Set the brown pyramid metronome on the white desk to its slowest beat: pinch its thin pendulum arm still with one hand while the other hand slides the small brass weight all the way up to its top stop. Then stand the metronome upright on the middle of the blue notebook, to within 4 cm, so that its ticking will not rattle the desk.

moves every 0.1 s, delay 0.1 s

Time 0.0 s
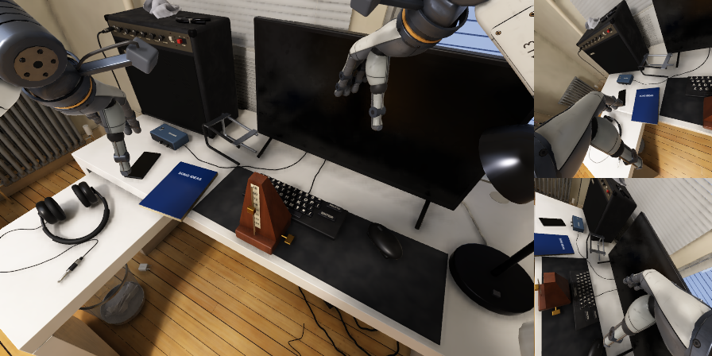C544 R539547346500600500474500597096t515488623i521606624m504606625r487607622l472604602e590538292 L439561335500600499525499403096t515512623i521394624m504394625r487393622l472396602e403542267

hold
Lm500502500
Li498500500m500519499r500511501l500502501
Li496500500m500544485r500542494l502524507
Li495500500m501555462r502563467l506554496
Lm502541456r503551448l507561468
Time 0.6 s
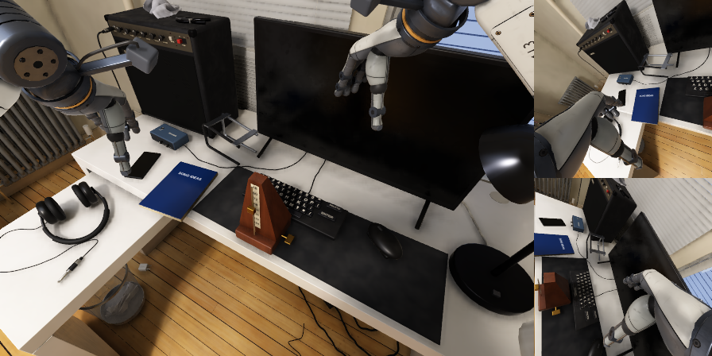C544 R539547346500600500474500597096t515488623i521606624m504606625r487607622l472604602e590538292 L439561335500600499525499403086t515512623i518395624m504428617r487422620l473411608e403542267

Li498500500m502518469l504538454
Lm501504487l502511463
Lm500501494l500500484
Lm500500495r500500495l501499495
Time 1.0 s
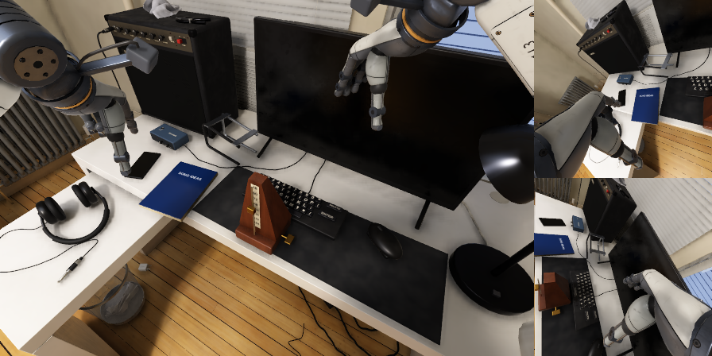C544 R539547346500600500474500597096t515488623i521606624m504606625r487607622l472604602e590538292 L439561335500600499525499403072t515512623i516395624m506456578r490460571l479461563e403542267

Rm500498500 Ll500500498
Ri498500500m500481499r500489501l500498501 Lr500500498
Ri496500500m500456485r500458494l502476507 Lr500499499
Ri495500500m502445462r502437467l506446496
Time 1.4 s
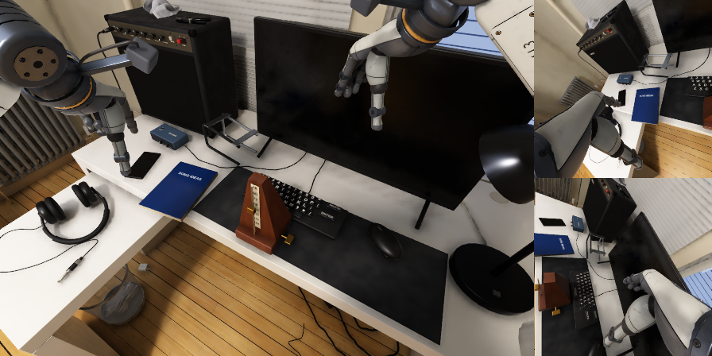C544 R539547346500600500474500597096t515488623i520606624m504594625r487600622l472602603e590538292 L439561335500600499525499403072t515512623i515394624m506456574r490460567l479461560e403542267

Rm502459456r503449447l507439468
Ri498500500m502482469r502476456l505461455
Rl501489465
Rm500499494r500500496l500501484
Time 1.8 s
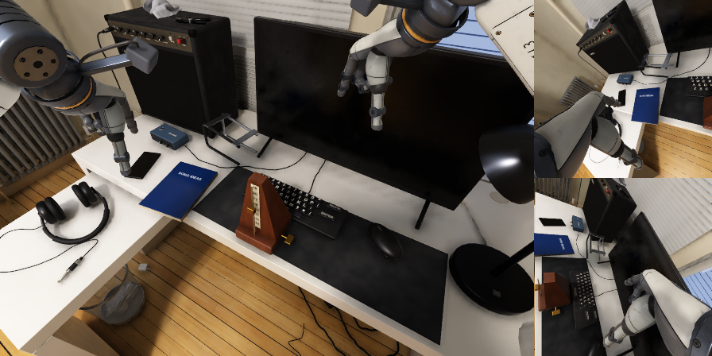C544 R539547346500600500474500597071t515488623i516604624m506544580r490539572l479538570e590538292 L439561335500600499525499403072t515512623i515394624m506456574r490459566l479461560e403542267

Rt500501500i500499500m500500495r500501496 Lt500499500i500501500
R497501499500499500500t500511501i500489501r500501496l501500497 L503503498502502501500t500488501i500511501
R493502498500498500500t500514501i500488501 L508507495504506503500t500488501i500512501
R489503496500497499500t500515501i500485501 L512511492506509505500t500485501i500515501
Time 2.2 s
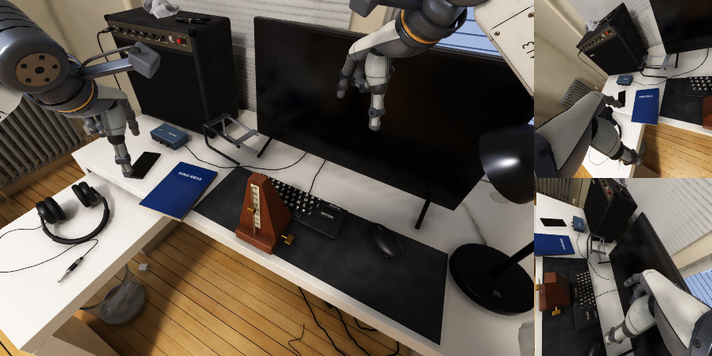C544 R538547346500600500474500596062t515494624i516598625m506544574r490540567l479539561e590538292 L440562334499600501523501403061t515505624i516402625m506456574r490459566l479461560e403542266

R485505495501496499500t500513500i500486500 L516514489508512507500t500487500i500514500
R483506494501496499500t500513500i500487500 L517515488510513507500t500487500i500514500
R483505494500496499500t500513500i500488500 L517516489510513507500t500487500i500512500
R483505495500495499500t500512500i500488500 L517516489510513507500t500488500i500512500
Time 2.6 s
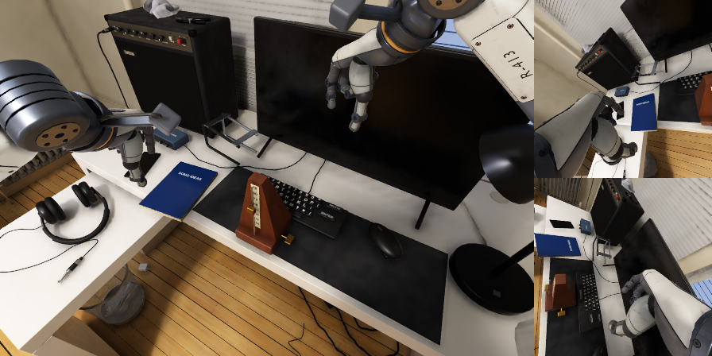C544 R532548344501600501469499595039t515509624i516582625m506544574r490540566l479539560e589538294 L446567331491599513507514401039t515491624i516418625m506456574r490459566l479461560e400547263

R484506495501495500500t500510500i500488500 L517515489509514508500t500490500i500511500
R484506494501495500500t500509500i500488500 L516515490509514508500t500491500i500504500
R483506495501495499500t500509500i500490500 L516515491510513507500t500498500i500504500
R483506495501495499500t500510500i500495500 L515514491510513507500t500497500i499502500
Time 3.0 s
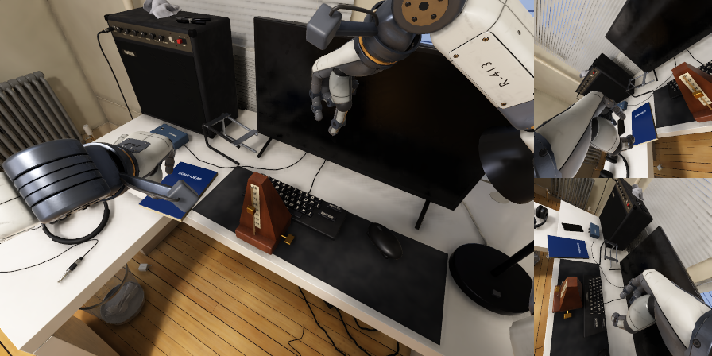C544 R524551342502600502461499592016t515524624i516566626m506544574r490540566l479539560e586539296 L454575326484593532481529406019t515477624i516430625m506456574r490459566l479461560e397552259

R484506495500495499500t500503499i500495499l500500499 L514514491509514507500t500498499i500504499
R484507495500495499500t501515495i502483494m500500498r500501498l500500498 L514514492509514507500t501487497i501512497m500500498r500500498l500499498
R484507495501495499500t500504499i500494499m501500500r500500499l500500499 L513513493510513508500t500496499i500505499m500501500r500500499l500500499
R484507494501494499500t501513496i502489496m500500498r500500498l500500498 L513513493510513508500t501490498i501509498m500500498r500500497l501500498
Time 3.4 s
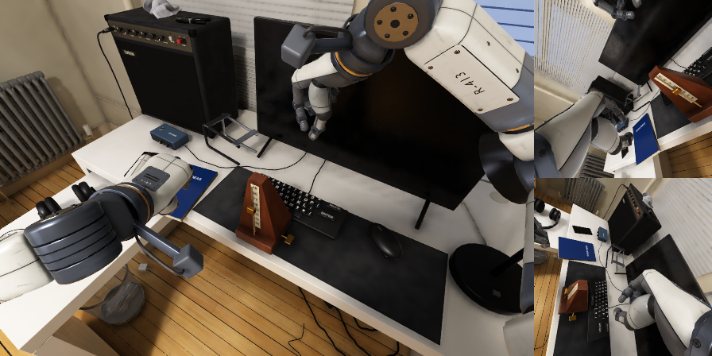C544 R518554340504600503455499589004t515532623i516558624m506544574r490540566l479539559e583539299 L460580324483587547462538416012t515473624i516435624m506456573r490459566l478461559e396557254

R484507495501494500500t499495502i498510503m500500501r500500501l500500501 L513513493509513507500t499505502i499493502m500500502r500500501l501500501
R484507495501494500500t500501500i500501500m499500500r500501500l501500500 L512513494509514507500
R485508495501494499500t499493503i498509503m500500502r500500502l500500501 L511513494510514508500m500500502e496506488
R485508495501494499500m500500501r500500501 L511512494510514508500t500503500
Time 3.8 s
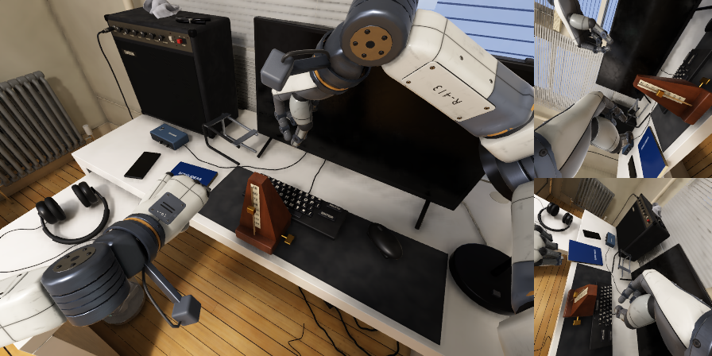C544 R510557338505600505446498584000t515536623i516556624m506544573r490540565l479539559e580541301 L466586321485575564439544434012t515472624i515433625m506457574r490459566l479461559e394562250

R485508496501493499500l500500501 L511511495510513507500
R486508496501493499500 L510512496509513507500
R487508496501494499500i500501500 L510512497509514508500
R488508496501494499500 L509510498510514508500
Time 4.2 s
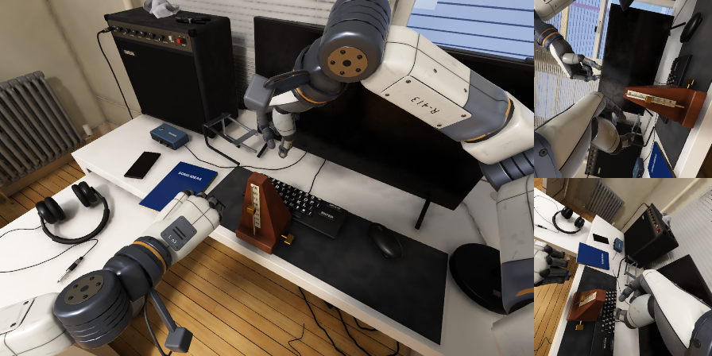C544 R503561336506600507438498578006t515532625i515561625m506544575r490540566l479539560e577542303 L471590319492563577422545455014t515474624i515432625m506457575r490459566l479461559e393565245

R489508497500494499500 L509510498510514507500
R490508497500494499500 L508510498509513507500
R490508497501494499500 L508509499509513507500
R491508497501493499500 L508508500510513507500
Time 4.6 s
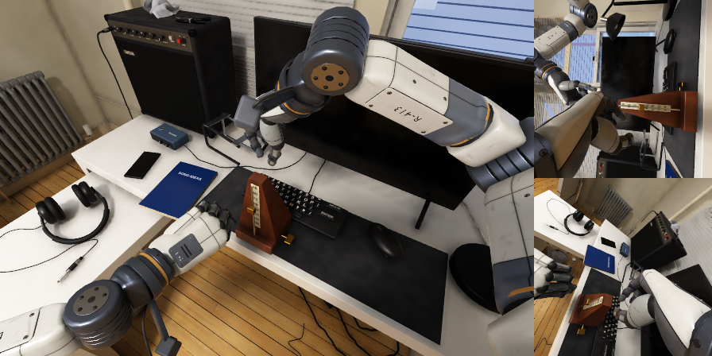C544 R499564335507599509431499572006t515532625i516561625m506544575r490540566l479539560e574543305 L475594319503550586411540479014t515474624i515432625m506457575r490459566l479461559e393568241

R492508498501493499500 L507508500510514508500
R492508499501494499500 L507508500509514508500
R493509499501494499500 L506508501509513507500
R494509498501494499500 L506507502509513507500
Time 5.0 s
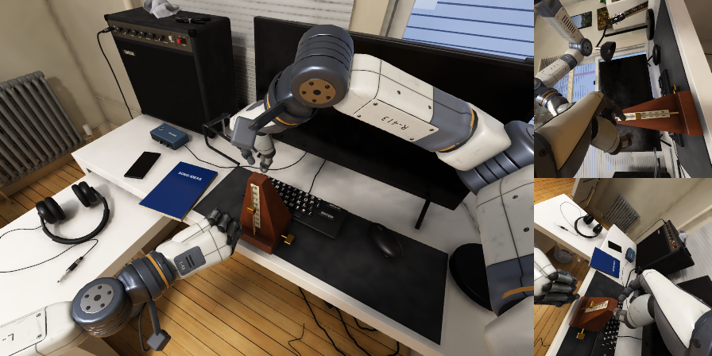C544 R495567334508599511425499566006t515532625i516561625m506544575r490540566l479539560e572545306 L479596319515539591405532501014t515474624i515432625m506457575r490459566l479461559e394571239

R495508498501494499500 L506507502509514508500
R495508499501494499500 L505506503509514508500
R496509500501494499500 L504506504509513507500
R497509500501493499500 L504506504510513507500
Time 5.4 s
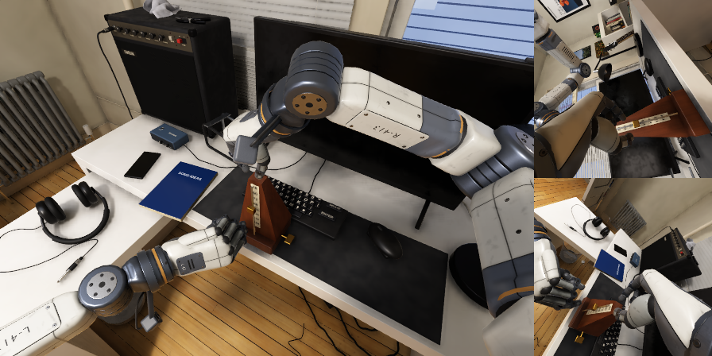C544 R493572333508599513418499558006t515532625i516561625m506544575r490540566l479539560e572547306 L482599321532527591406518528014t515474624i515432625m506457575r490459566l479461559e397578238

R498508500501494499500 L504505504510513507500
R498509500500495499500 L504503505508512506500
R499509501 L503503505506510505500
R500508501500499500500 L504502505504506504500e507504508
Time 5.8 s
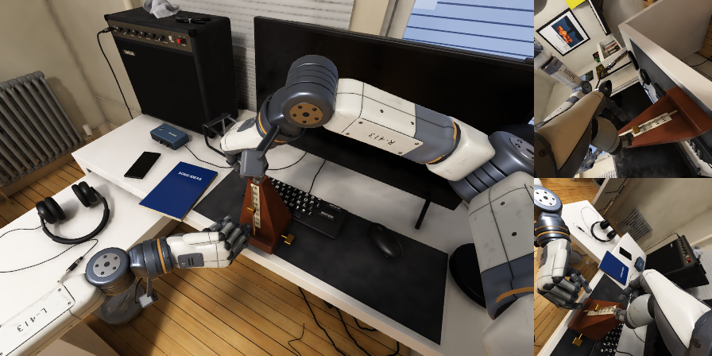C544 R492576334509599515414500550006t515532625i516561625m506544575r490540566l479539560e572549306 L484600322547518587412504547014t515474624i515432625m506457575r490459566l479461559e401583240

R500505500 L505502507
L504502506
R500501500 L502501502500500500500
hold
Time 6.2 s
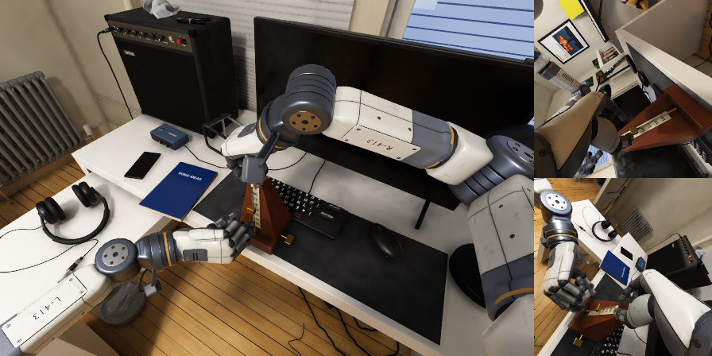C544 R492578334509599515413500550006t515532625i516561625m506544575r490540566l479539560e572550305 L486601325549517585413500550014t515474624i515432625m506457575r490459566l479461559e404585243

L500500500
hold
R500504502 L501501504
R501510505 L504502510500500499500
R501515506 L506502513
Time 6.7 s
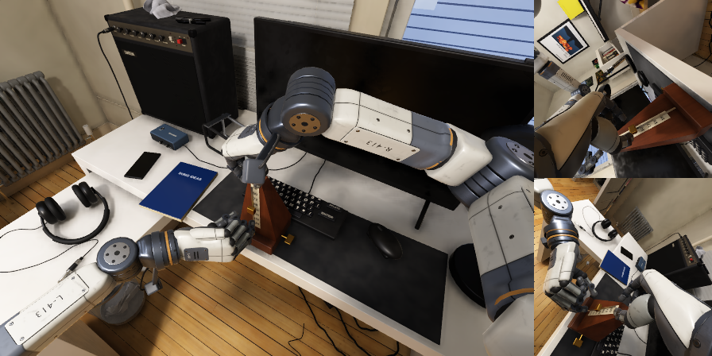C544 R492579334509598515413500550006t515532625i516561625m506544575r490540566l479539560e572550305 L487602326549517585413500550014t515474624i515432625m506457575r490459566l479461559e404585243

R501517505 L507502515
R501515503 L506503512
R501510502 L504502508
R501505501 L502501504
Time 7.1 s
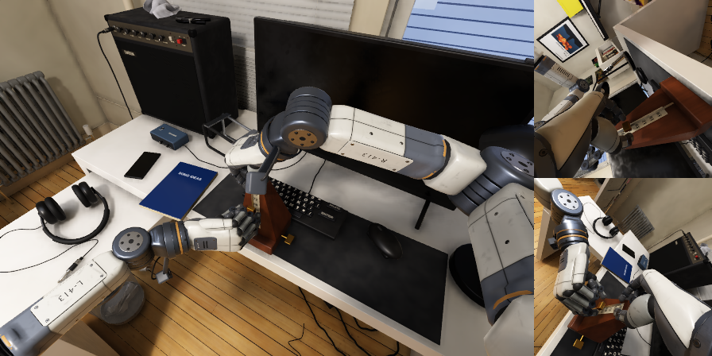C544 R492586336509599515413500550006t515532625i516561625m506544575r490540566l479539560e573553304 L489603331549517585413501550014t515474624i515432625m506457575r490459566l479461559e408586248

hold
hold
Rt500506500i500496500 Lt500495500i500505500
L500500500
Rt500506500i500495500 Li500505500
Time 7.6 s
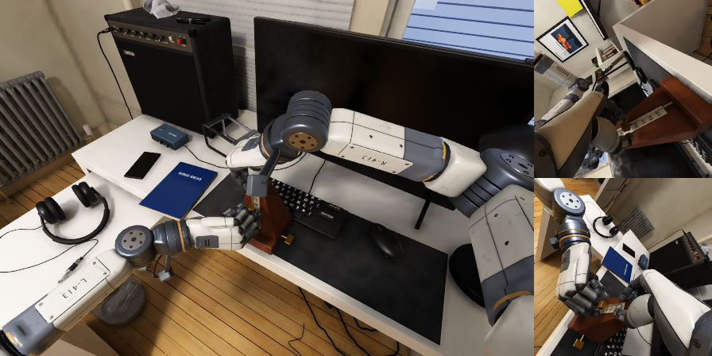C544 R492587336509598515414500550004t515533625i516561625m506544574r490540566l479539560e573554304 L490603332549517585413501550013t515473624i515433626m506457575r490459566l479461559e409587249

Rt500506500i500495500 Lt500496500i500505500
Rt500506500i501495500 Li500501500
Rt500502499i500497499 Lt500497500
Rt501505497i501494497m500500498r500500498l500500498 Lt500499500i501505499
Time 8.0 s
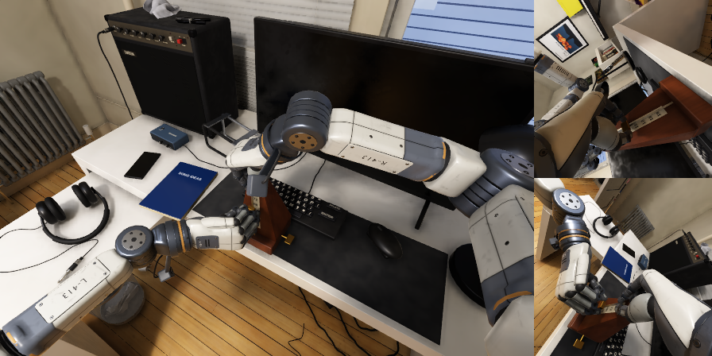C544 R492587336509598515414500550000t515539625i516556626m506544574r490540566l479539560e573554304 L490603332549517585413501550006t515468624i515437626m506457574r490459566l479461559e409587249

Rt501506497i501494497m500500497r500500497l501500497 Lt500496499i501509498m500500498r500500498l500500498
Rt501508498i501492498m500500497 Li501510498m500500497r500500497
Rm500500497r500500497l501501497 Lt500494498m500500497l500500497
Rm500500497r500500497 Lm500500497r500500497
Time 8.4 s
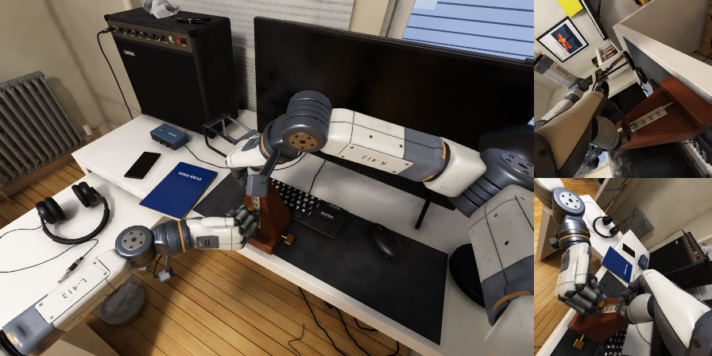C544 R492587336509598515414500550000t515541624i516556625m506544572r490540564l479539557e573554304 L490603332549517585413501550005t515468624i515439626m506457573r490459564l479461558e409587249

Rt501506498m500500497l500500498 Lm500500497r500500497l500500498
Rm500500497r500500497l500500498 Lm500500497l500500498
L500499501m500500497r500500497l500499498
Rm500500497r500501498l500501499 L500496501
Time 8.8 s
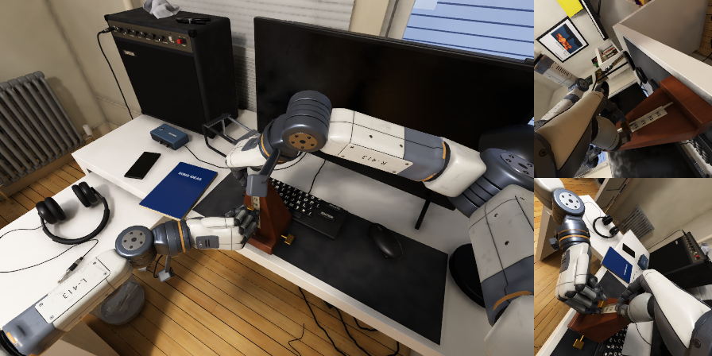C544 R492587336509598515414500550000t515541624i516556626m506544568r490540561l479540554e573554304 L490603332549517585413501550005t515467624i515439626m506456569r491460561l479461555e409587249

L499492500m500500497r499499498l500499498
L499488500
Rr500501499l500501499 L500486501
L500486501
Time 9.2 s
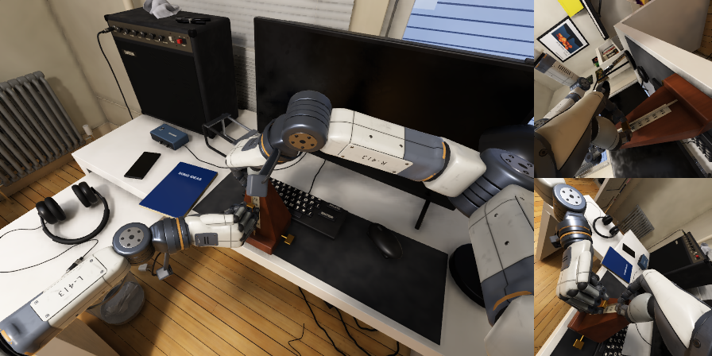C544 R492587336509598515414500550000t515541624i516555626m506544565r490541559l478541553e573554304 L490600332549517585413501550005t515467624i515439626m507456566r490459559l478459553e408585250

L500486500
L500488500
L500490501
L500494501
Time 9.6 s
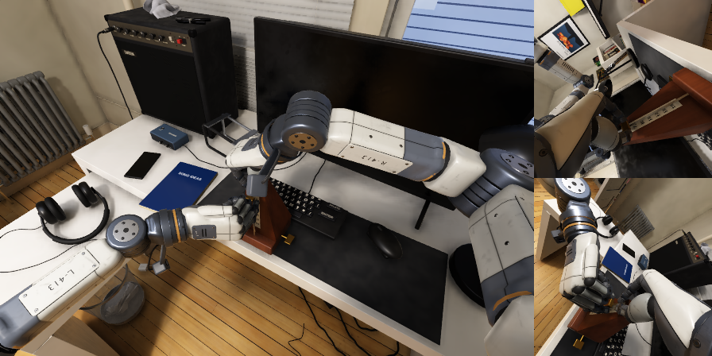C544 R492587336509598515414500550000t515541624i516555626m506544565r490542558l478541552e573554304 L490594332549517585413501550005t515468624i515439626m507456566r490459558l478459553e406582251

L499496500
hold
L500498501
hold
hold
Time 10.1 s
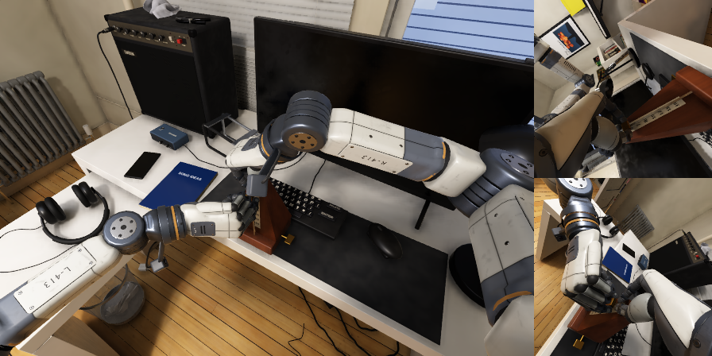C544 R492587336509598515414500550000t515541624i516556626m506544565r490542558l478541552e573554304 L490593332549517585413501550005t516467624i515439626m507456566r490459558l478459553e405581251

L500500500
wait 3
Rt501505499i501493498 Lt500496499i501507498
Rt500502499i500497499 Lt500498499i500503499
Rt500499500i500501500 Lt500501500i500499500
Rt500497500i500503500 Lt500503500i500497500
Rt500495500i499505500 Lt500505500i500495500
Rt500493500i499506499m500499503r500500502l500499502 Lt500506500i500493499m500500502r500500502l500501502
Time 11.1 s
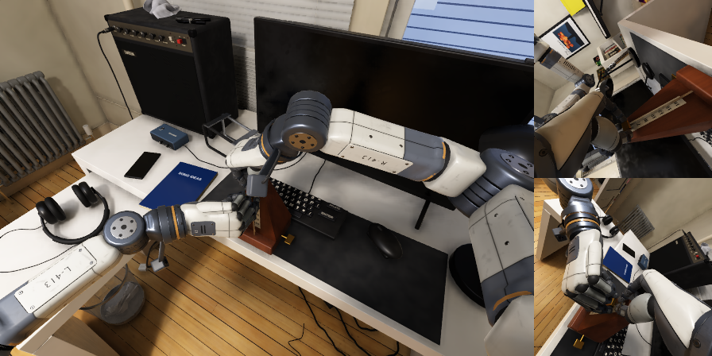C544 R492587336509598515414500550000t515539624i516557626m506544565r490542558l478541552e573554304 L490592332549517585413501550007t516469624i515437626m507456566r490459558l478459553e405581251

Ri499504499m500498504r500500504l500498503 Lt499503500i499496499r500502503l501502503
Ri500501500m500498504r500499503l500499502 Lm500500507r501502504l501502503
R500499500t501495500i500503500m500499503l501498503 Lt500505500i500496500r500502503l501501503
R499492499t501484500i500515500m500500502r500500502l501499503 L499500497t500517500i500484500r500500502
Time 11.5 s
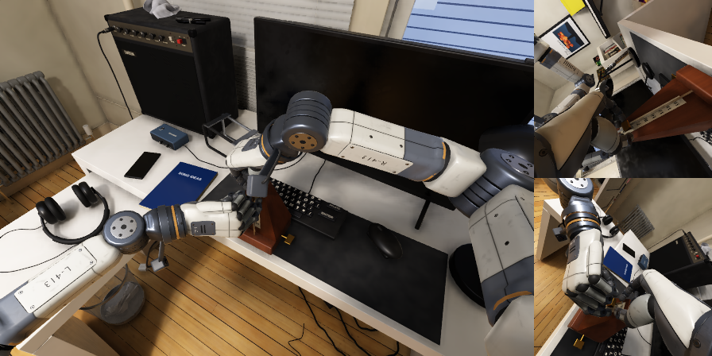C544 R492587336509598515414500550004t515533624i515562625m506542569r490541561l478540555e573554304 L490592332549517585413501550015t515474624i515431625m507457568r490460561l479461556e405581251

R499484498t500473500i499526500m500500502r500501503l501499503 L497499495501500499500t500528500i500473500m500500502r500500502l500500502
R502472493500500499500t500465500i500534500m500500502r500500503 L495500492503500498500t500530500i500471499m500500502
R506464487t500469498i500529498m500502503l500500502 L494503490505500497500t500522499i501480498r500500502l500500502
R516467480i501518497r500499501 L495506491506500497500t500513498i501490498r500499501
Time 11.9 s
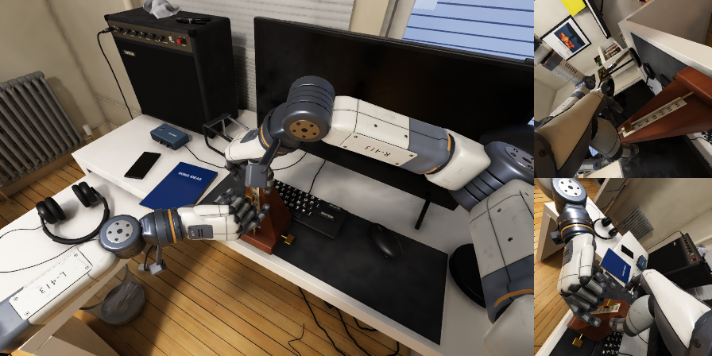C544 R493580335509598515414500550043t515507625i515588627m506542572r490541564l479539558e573551305 L489592330549515586413501550054t515500625i515405626m507457573r490461564l479462558e405582249

R527476475r500499501 L496508492505501497500r500499501
R533483473 L498511495505500498500r500499501
R534484472 L499513497505500498500i500499500
R530487475 L499513499504500498500
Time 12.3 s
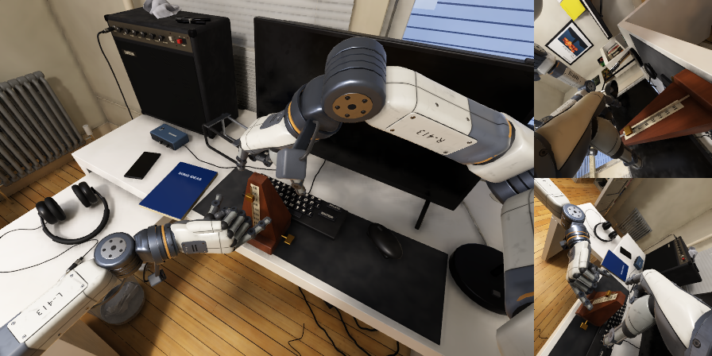C544 R503568325509598515413500550072t515488623i515606624m506544574r490540566l479539560e581545300 L487595327550505586414501550071t515512623i515395624m507457574r490460566l479461559e406588242

R523491480 L500511499503500498500
R513495489 L500507500502500499500
hold
hold
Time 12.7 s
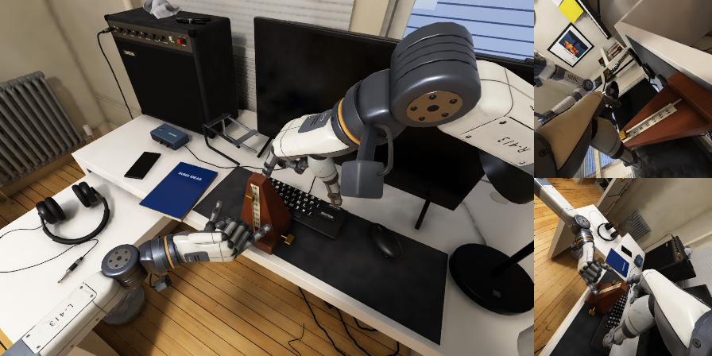C544 R512564316509598516414500550072t515488623i516606624m506544574r490540566l479539560e591543292 L487599326550500586414501550072t515513623i515394624m507457574r490460566l479461559e410592240

hold
hold
Lm499500502
Li502500500m499498515r500501505l500500502
Li504500500m498485536r499495532l501502517
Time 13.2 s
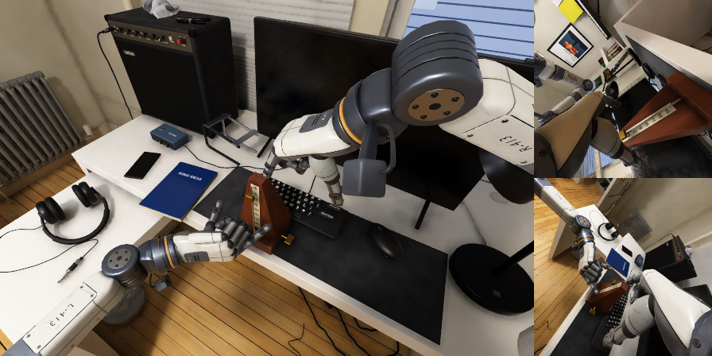C544 R513563316509598515413501550072t515488623i516606624m506544574r490540566l479539560e590543292 L487600327550500586414500550072t515513623i515394624m506457575r490460566l479461559e410592240

Li505500500m498453546r496467553l498485542
Lm499442533r498439547l494452545
Li502496499m500453514r500445523l492438525
Lm500480501r499465503l494453502
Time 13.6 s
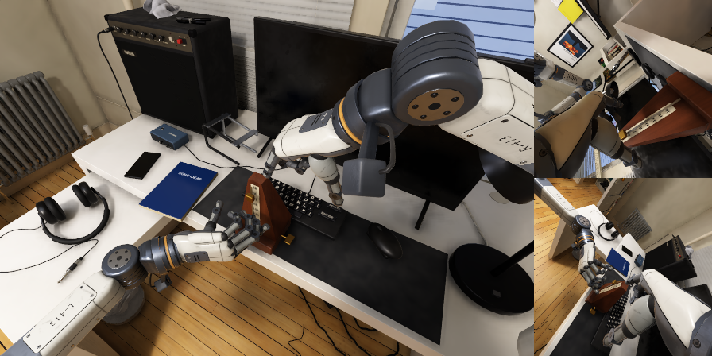C544 R513563316509598515413501550072t515488623i516606624m506544574r490540566l479539560e590543292 L487600327550500586414500550090t515513623i520399626m504416624r489431619l477447602e410592240

Lm500493500r500485498l500480495
Ll501492497
Lm500498500l501495497
L506500507
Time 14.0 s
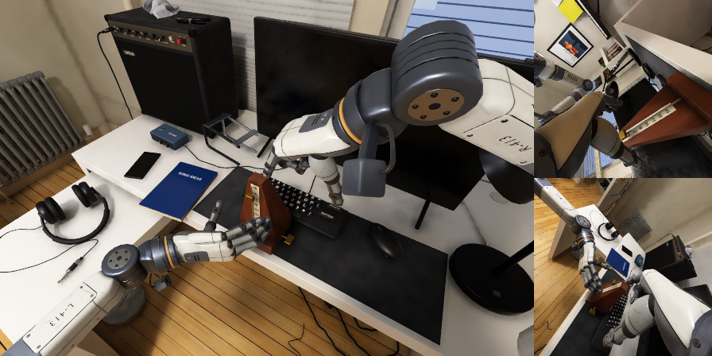C544 R513563316509598515413501550072t515488623i516606624m506544574r490540566l479539560e590543292 L487599327550500586414500550096t515513623i521394624m504395626r488395622l472400605e410592240

L513499518499500499500l499496498
L518499526
L519499530t500495501i500502501m500502500r500502500l499502501
L515500525t500490502i500511501m500511500r500511500
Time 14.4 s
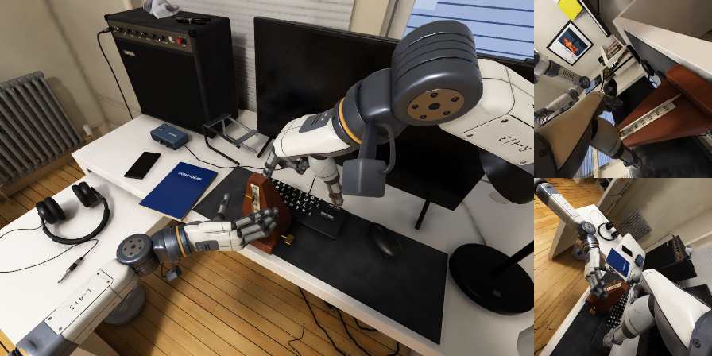C544 R513563316509598515413501550072t515488623i516606624m506544574r490540566l479539560e590543293 L491599334550500586414502550096t515513623i521394624m504394625r488394622l472397603e415593247

L511500517l500507504
L506500509t500493501i500505500m500504500r500505500
Lt500498500m500499500r500502500
Lt500491501i500503501m500501500
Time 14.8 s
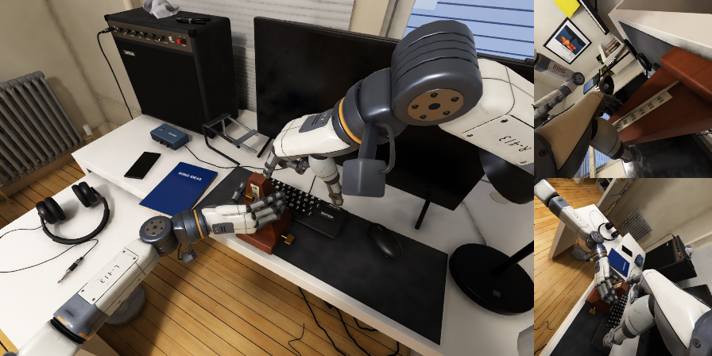C544 R513563316509598515413501550072t515488623i516606624m506544574r490540566l479539560e590543292 L496599342550500586414501550084t515503625i521405625m504404625r488404622l472403606e421593254

Lt500501500i500501500m500501500r500504500l500502501
Lt500489501i500507501m500504500r500505500l500503501
Lt500500499i500503500m500505500r500505500
Li500503500r500505500l500503501
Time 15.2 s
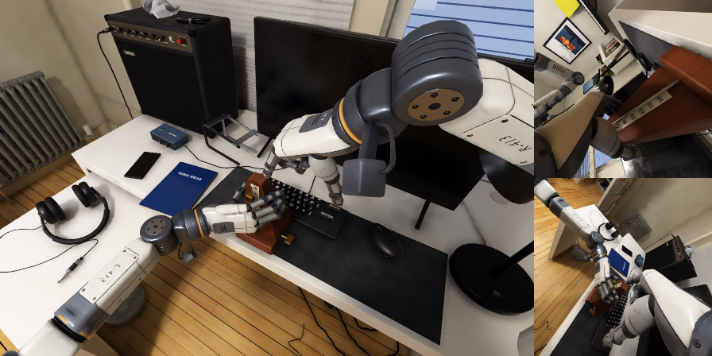C544 R513563316509598515413501550072t515488623i516606624m506544574r490540566l479539560e590543292 L497599342550500586414501550078t515499625i521407626m504404625r488407622l472406607e421593254

Lt500502499i500501499m500505500r500505500l500510502
Lt500497500i500502500m500505500r499505500
Lt500496500i500503500m500505500r499505500
Lt500496500i500504500m500505500r500505500l501504500
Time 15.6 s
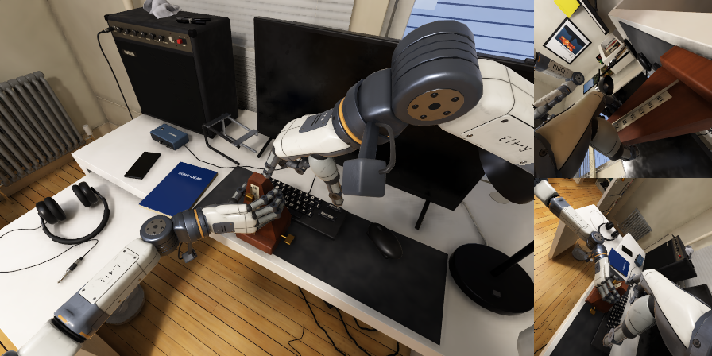C544 R513563316509598515413501550072t515488623i516606624m506544574r490540566l479539560e590543292 L496599342550500586414501550071t515496625i521410626m504411625r488413622l472415609e421593254

Lt500497500m500505500r500505500l501504500
Lt500496500i500503500m500505500r500505500
Lt500496500i500504500m500505500r500505500l500504500
Lt500496500i500504500m500505500r500505500
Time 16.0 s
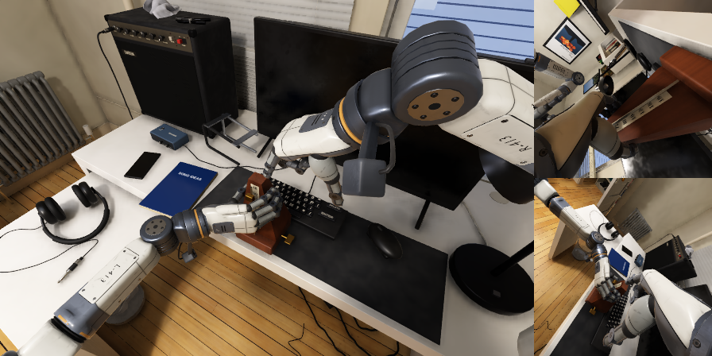C544 R513563316509598515413501550072t515488623i516606624m506544574r490540566l479539560e590543292 L496599342550500586414501550062t515492625i521414626m504416626r487419622l473420610e421593254

Lt500501500i500504500m500505500r500505500l500503500
Li500505500m500505500r500505500l500503500
Li500505500m500505500r500505500l500504500
Lt500498500i500501500m500501500r500502500l500501500
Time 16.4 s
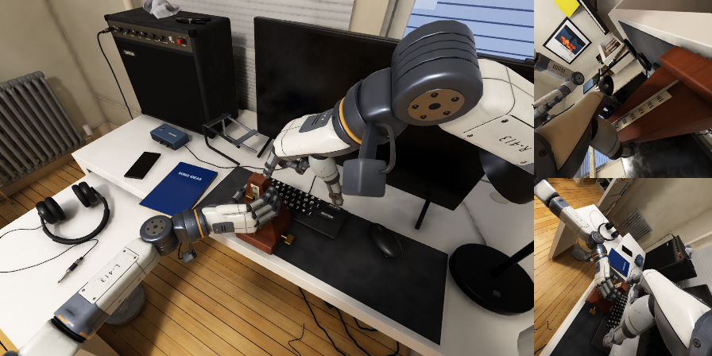C544 R513563316509598515413501550072t515488623i516606624m506544574r490540566l479539560e590543292 L496599342550500586414501550056t515492625i521419626m504423626r487426622l473424610e421593254

Lt501480498i500508499m500504499r500499500
Lt502464493i500516497m500508497
Lt503456488i500522495m500512496r500500499
Lt504459489r500502500
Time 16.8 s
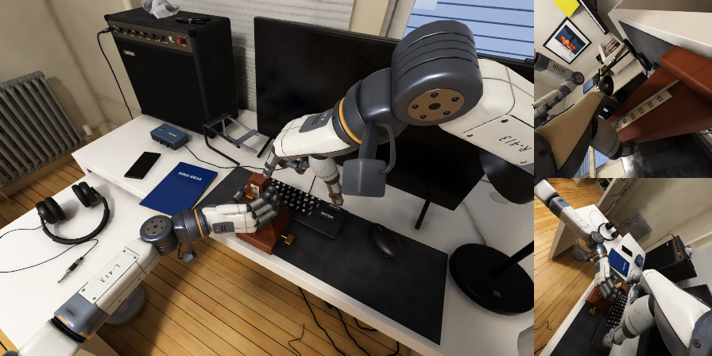C544 R513563316509598515413501550072t515488623i516606624m506544574r490540566l479539560e590543292 L496599342550500586414501550051t515488624i521421625m504424625r487426622l473425610e421593254

Lt504457487i499526494m500516496r501507498l500503500
hold
Lr500507499
Lr500506499
L500499500
L500497500
L500495500
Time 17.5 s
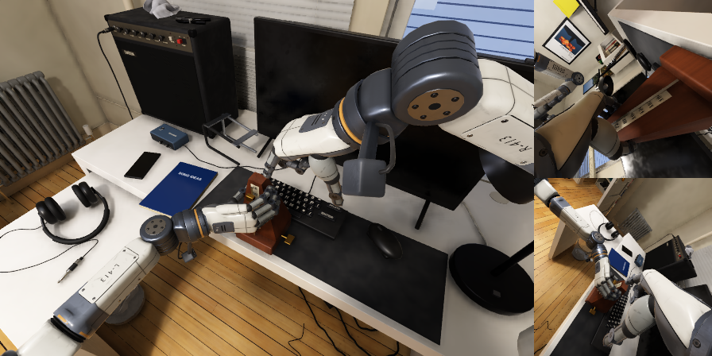C544 R513563316509598515413501550072t515488623i516606624m506544574r490540566l479539560e590543292 L496599342550500586414501550050t515488624i520421625m504424626r487428621l473428610e420592255

L500492500
L501490500
L500491500
L499493501
